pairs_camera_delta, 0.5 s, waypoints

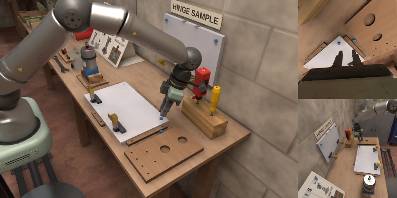R 55 42 854, -34 76 56, -1 59 -81, 29. Camera 624, 1 -81 -58

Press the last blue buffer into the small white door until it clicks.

position x=-5 y=+37 z=-2 rotation rx=-5.7 ry=+40.6 rz=+12.9
